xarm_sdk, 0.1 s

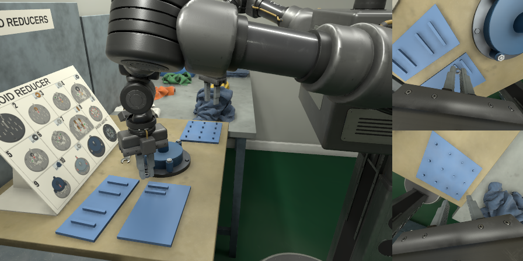R 430 -270 967, 0 0 -100, 73 -68 0, 42. L 535 175 913, 0 0 -100, -77 -64 0, 12. Base. Camera 300 713 1306, 17 -89 -43, -98 -19 0
right.set_servo_cartesian([430.2, -270.2, 967.0, -179.9, 0.1, 47.1])
right.set_gripper_position(321)
left.set_servo_cartesian([535.5, 174.6, 913.4, 179.9, 0.2, -50.2])
left.set_gripper_position(93)
base.move(0.0, 0.0, 0.0)

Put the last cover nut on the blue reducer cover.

right.set_gripper_position(325)
left.set_servo_cartesian([542.5, 160.5, 919.2, 180.2, -0.2, -26.2])
left.set_gripper_position(0)
base.move(0.1, 0.0, 0.0)
